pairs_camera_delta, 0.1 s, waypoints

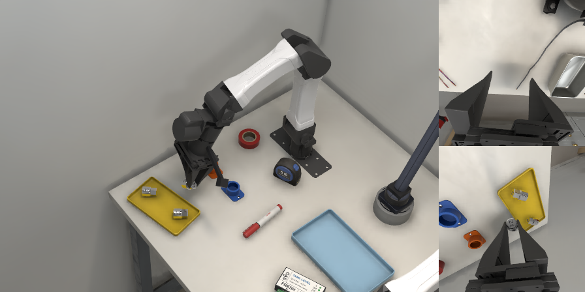R -66 96 1885, -39 65 65, -77 15 -61, 21. L 331 456 1547, -1 67 74, 54 63 -56, 75. Camera 1591, 3 -64 -76

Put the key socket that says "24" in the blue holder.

R: position x=+30 y=-7 z=+7 rotation rx=-8.7 ry=+8.6 rz=+1.6 grip=-10 | L: position x=+0 y=+0 z=+0
